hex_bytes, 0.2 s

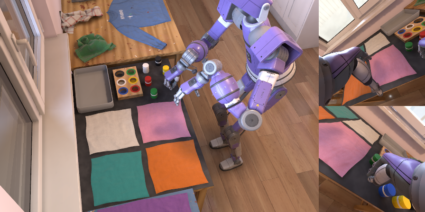R 63 1360 1231, 0 100 0, -96 0 -28, 0, tips 15 41 123, 24 52 125, 7 53 125, -10 40 63. L 131 1211 1025, 0 100 0, 96 0 28, 96, tips 15 12 123, 21 -106 124, 4 -106 125, -12 -107 122. Base. Camera 1392, 0 78 63, 100 1 0

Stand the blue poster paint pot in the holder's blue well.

7FE8007B58008008008767FF6FD7FC7FF8CD7F77FF8C27F5800800813800800800800800800000800800800800800800800800800800800800800800800
